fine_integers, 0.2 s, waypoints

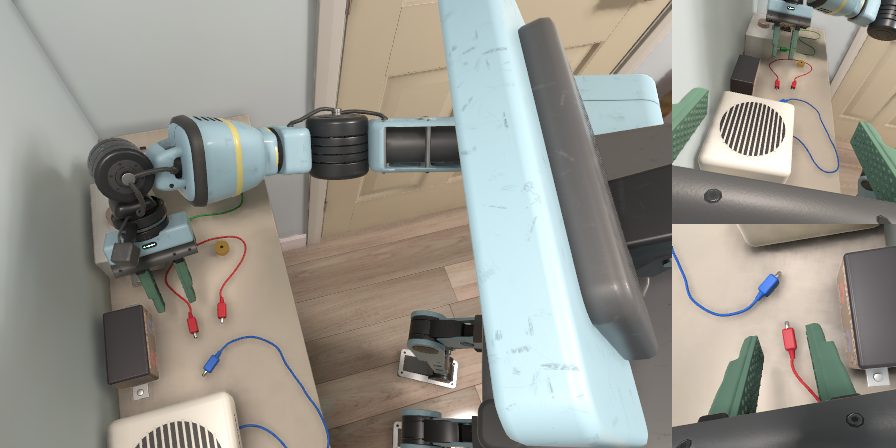R 603 24 103, -29 51 -81, 87 50 0, 34. L 451 383 306, 37 -85 -38, -92 -40 0, 110. Base. Camera 387 197 784, 0 -45 -90, -99 -15 8
60253,2427,10339,-12821,-22192,-4194,3396,45064,38344,30579,18395,-12017,12403,11000,0,0,0

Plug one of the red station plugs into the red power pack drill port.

60042,2451,8874,-12830,-22184,-4196,3396,45063,38342,30580,18394,-12017,12403,11000,-13,-18,0
